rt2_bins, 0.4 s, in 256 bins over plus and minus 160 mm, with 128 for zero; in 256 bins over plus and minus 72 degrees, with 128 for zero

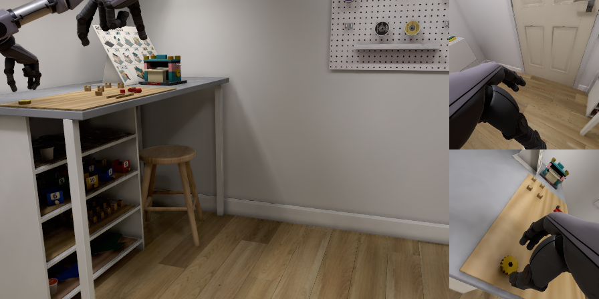R 177 -468 863, 0 1 -100, -90 -44 0, 50, tips 15 14 124, 23 79 125, 5 79 125, -11 40 66, -27 38 59. L 160 200 1010, -12 -41 -91, -98 22 3, 96, tips 15 10 124, 26 -104 125, 5 -104 126, -11 -40 66, -27 -38 59. Base. Camera 540 1031 998, -60 -76 -24, -78 62 -1

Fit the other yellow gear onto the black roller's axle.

0 128 128 126 127 127 125 120 128 128 128 128 128 128 128 128 128 128 128 128 128 128 128 128 128 128 128 128 128 0 128 128 128 128 128 128 128 128 128 128 128 128 128 128 128 128 128 128
